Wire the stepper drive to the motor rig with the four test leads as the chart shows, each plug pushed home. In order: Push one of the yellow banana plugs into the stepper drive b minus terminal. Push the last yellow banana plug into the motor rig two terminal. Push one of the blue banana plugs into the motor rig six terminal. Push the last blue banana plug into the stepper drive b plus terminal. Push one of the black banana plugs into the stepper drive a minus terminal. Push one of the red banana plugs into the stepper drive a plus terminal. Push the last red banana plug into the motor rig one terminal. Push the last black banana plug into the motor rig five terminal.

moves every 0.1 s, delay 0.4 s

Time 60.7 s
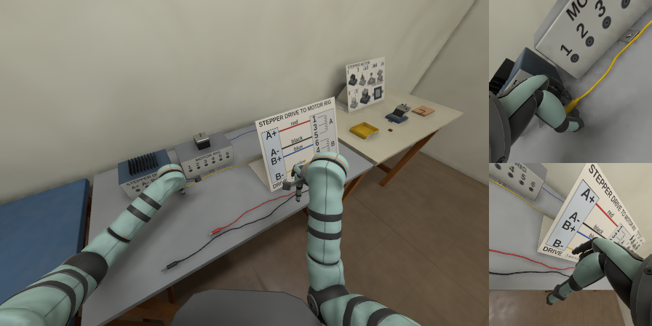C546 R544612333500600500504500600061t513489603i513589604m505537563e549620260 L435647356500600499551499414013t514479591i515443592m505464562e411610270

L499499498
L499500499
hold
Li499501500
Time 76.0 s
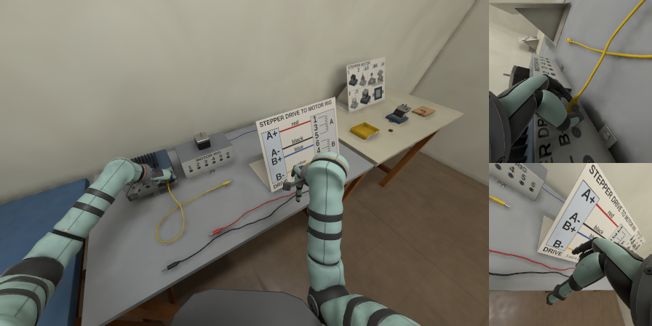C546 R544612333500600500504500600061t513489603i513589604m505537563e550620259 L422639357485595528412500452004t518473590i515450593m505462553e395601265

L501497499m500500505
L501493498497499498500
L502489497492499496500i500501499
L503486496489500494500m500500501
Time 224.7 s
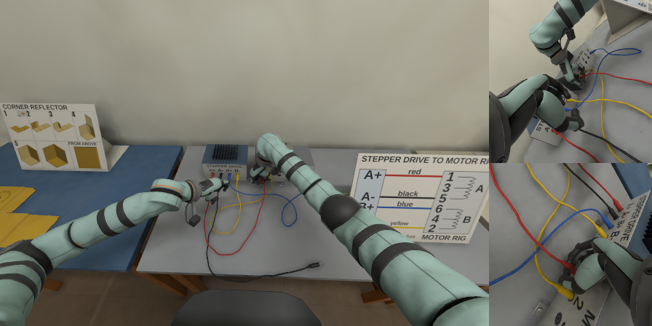C546 R522639359547588501412546513002t516528590i519546592m506538552e559590295 L482621330521595521435530430013t514479590i514442592m505464562e393594271

hold
R501498500502499500500t503511495i500488492m500500501
R501498501503497500500t503518490i501483486
R501499501505495500500t504522487i503481484
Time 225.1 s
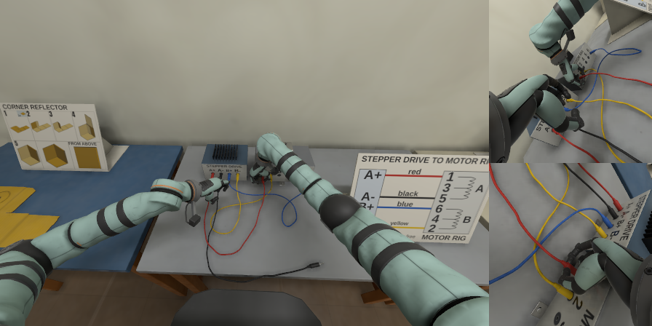C546 R522639359547588501412546513002t516528590i519546592m506538552e558589295 L482621330521595521435530430013t514479590i514442592m505464562e393594271

R501499502506494500500i505481485
R502498504507493500500
R502498506507493499500
R501497507507493499500t503520488
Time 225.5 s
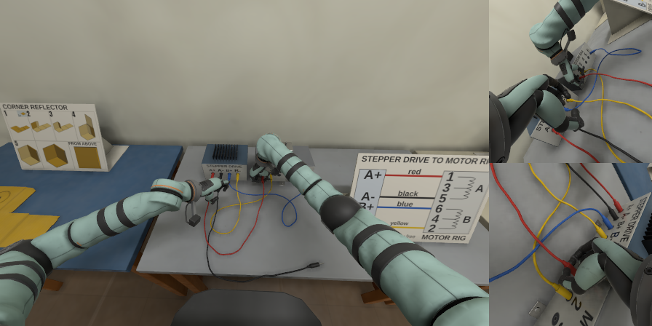C546 R522639360547588506412546511001t516528590i516546591m506538553e559590295 L482621330521595521435530430013t514479590i514442592m505464562e393594271

R502497507508493500500
R502497509507494500500
R502497510505496500500
R502497509503498500500
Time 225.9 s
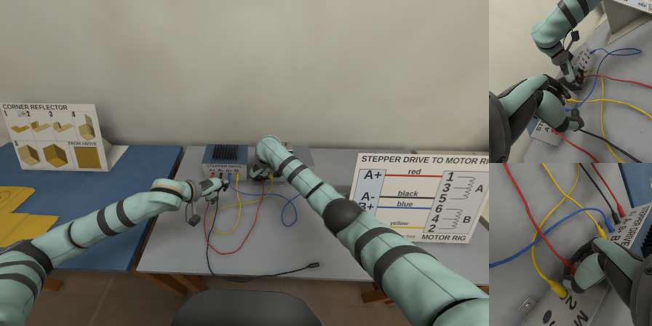C546 R522640362546587519412546506000t517529590i516547591m506538553e561592294 L482621331521595521435530430013t514479590i514442592m505464562e393594272

R502497510t499520488i505480484m500500499
R502497511
R502497510
hold
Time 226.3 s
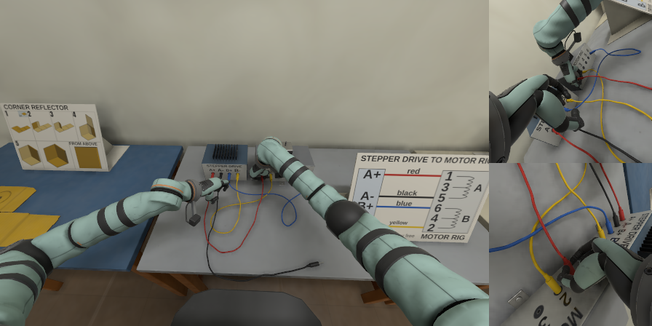C546 R522640366544584530411546503000t520529589i515547592m506538553e562593295 L482620331521595521435530430013t514479590i514442592m505464562e393594273

hold
R502497503
R502497498
R501497496
R501497495t499515491i504484488
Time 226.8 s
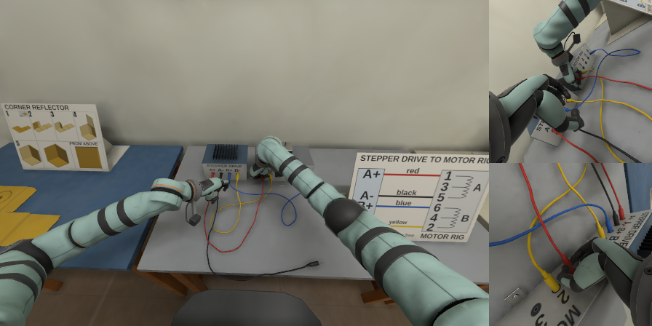C546 R522640367544584531411546502000t521529589i516547592m505538552e561592296 L482620331521595521435530430013t514479590i514442592m505464562e393594273

R501497495t500506498i501494497
Rt501499500i501500500
Ri500501500
Rt501498499i500501499
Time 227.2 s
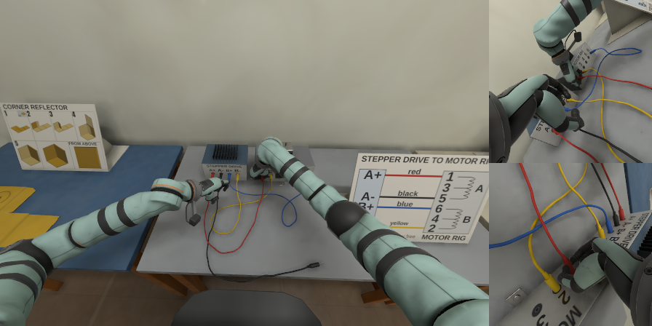C546 R522640365545584531411546503000t519530589i515547592m505538552e563593293 L482621331521595521435530430013t514479590i514442592m505464562e393594271

Rt501498500i500501499
Rt500495501i499505499m500500502
Rt497495501i499506499m500499505
Rt496498500i499504499
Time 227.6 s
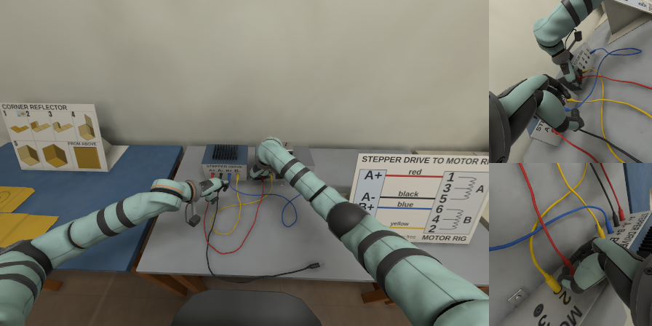C546 R522639364545584530411546503003t519528590i515549593m505538552e564594292 L482621330521595521435530430013t514479590i514442592m505464562e393594271

Rt497501500i500501500m500500505
R500498499499500500500t498501500m500500505
R499494498496502500500m500500505
R499490497493504500500
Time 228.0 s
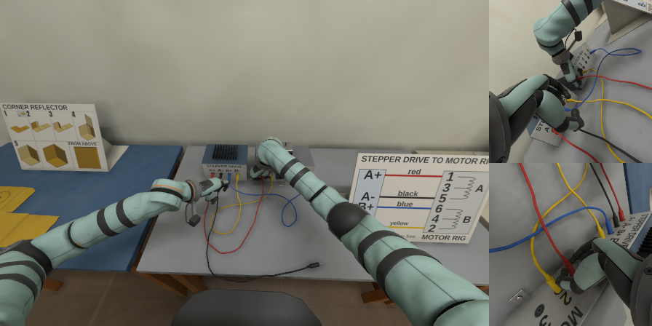C546 R522639364545584530411546503009t519524590i515554592m505537554e564594293 L482621330521595521435530430013t514479590i514442592m505464562e393594271

R498487495490506500500t499500500
R497484495487507501500
R497484495487507501500
R499484493488507501500t500499501i500501500
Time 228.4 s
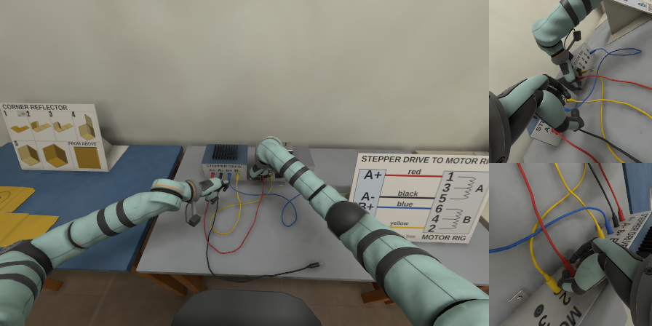C546 R521638364545585528411546503009t515524590i515555592m505537561e562593293 L482621330521595521435530430013t514479590i514442592m505464562e393594271

R505486485492510502500
R513488476497513503500t500498500i500502500e527518491
R520488468500515504500e540526484
R524488462501517505500t500498500i500502500
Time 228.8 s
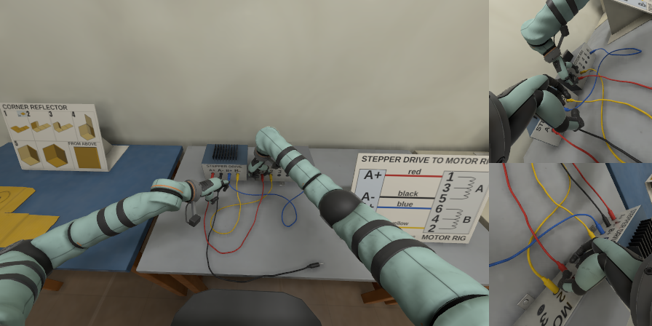C546 R520633362546588508411546503009t515524590i515555592m505537562e557586297 L482621330521595521435530430013t514479590i514442592m505464562e393594271

R525489460501518505500
R524489460500518505500
R524489460500518505500
R524490461500518505500
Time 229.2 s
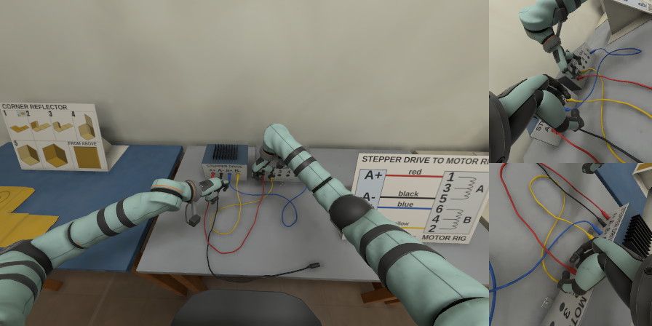C546 R525628352542591494411542517012t515522590i515557592m505537562e567592294 L482621330521595521435530430013t514479590i514442592m505464562e393594271

R521492466500516505500
R517494472501513504500e523508477
R513499478501510503500e514509479
R509504482501508502500
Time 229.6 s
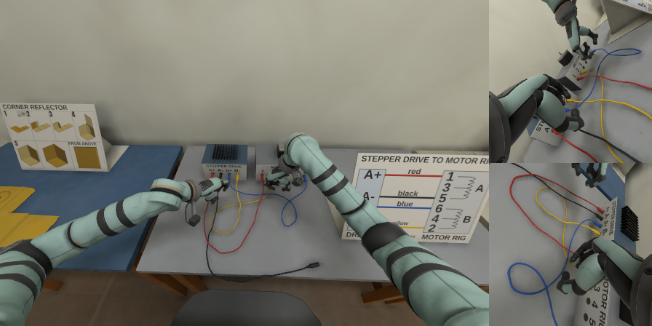C546 R534623335532594487416535542014t515521591i515558592m505537562e585600283 L482620330521595521435530430013t514479590i514442592m505464562e392594271

R508506484502507502500
R508506485502507502500
R508507485502507502500
R507507485502507502500
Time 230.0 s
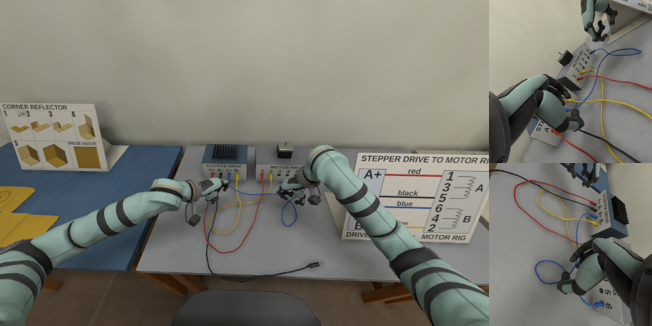C546 R541621323523596484424528559014t515521591i515558592m505537562e596604272 L482620331521595521435530430013t514479590i514442592m505464562e392594272

R508507485503507501500
R508507486503507501500
R507507486502507502500e500511474
R507507485502507502500
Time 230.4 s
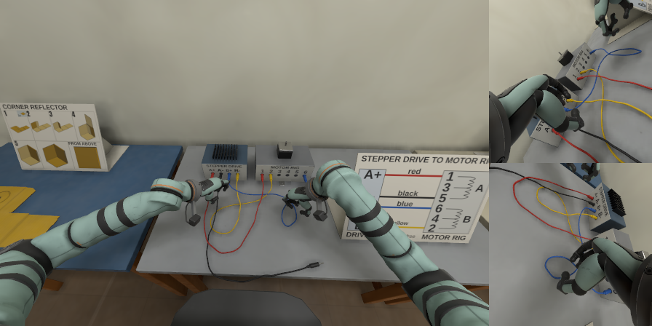C546 R545624316518597484430524568014t515521591i515558592m505537562e600609262 L482621331521595521435530430013t514479590i514442592m505464562e392594272

R507507485503507502500
R508507485503507502500
R508507485503507501500
R508507485503507501500
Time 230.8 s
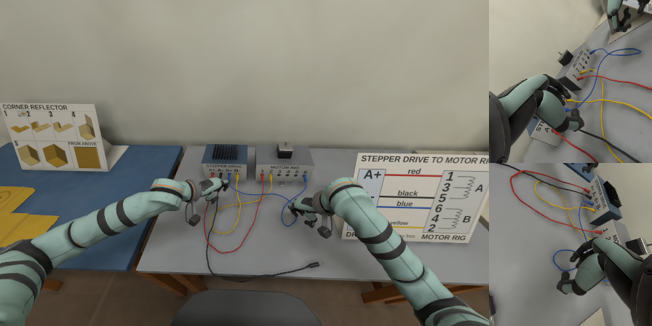C546 R548628311513598487438519576014t515521591i515558592m505537562e601613251 L482621331521595521435530430013t514479590i514442592m505464562e392594272

R507506485502507502500
R507506486502506502500
R508507486503506502500
R508507485503507502500
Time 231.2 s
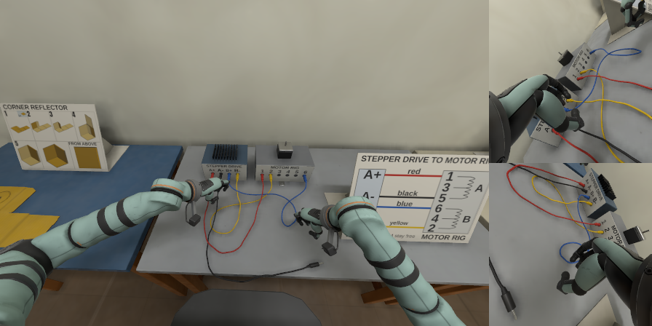C546 R551632304509599490446514583014t515521591i515558592m505537562e602616239 L482621331521595521435530430013t514479590i514442592m505464562e392594272

R507507485503507501500e493502468
R507507485503507501500
R507507485503507502500
R507507485503507502500
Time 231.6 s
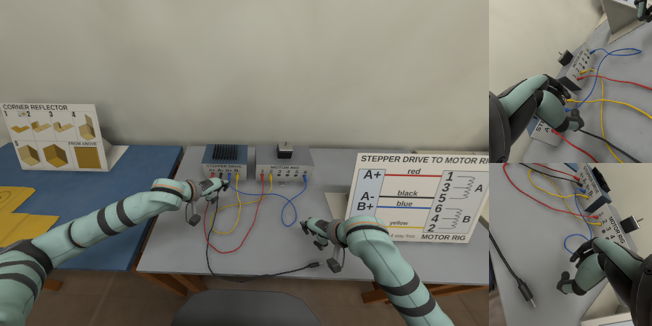C546 R554635299506600492453509588014t515521591i515558592m505537562e602617225 L482621331521595521435530430013t514479590i514442592m505464562e392594272

R507507486502506501500
R506505488502505501500
R503502493501503501500
R501500497
